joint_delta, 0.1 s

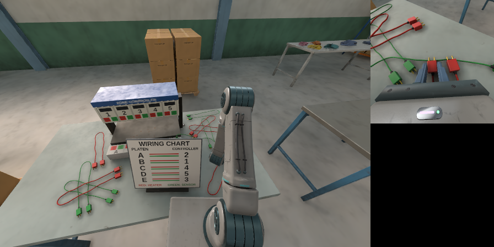R joints 5 51 2 140 28 -60 4, 493 -113 18, 63 -43 -64, -56 -83 0, 25. Torso joints 601. Base. Camera 5 151 765, 71 1 -70, 1 -100 0

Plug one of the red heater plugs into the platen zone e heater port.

R501495499503499502499475
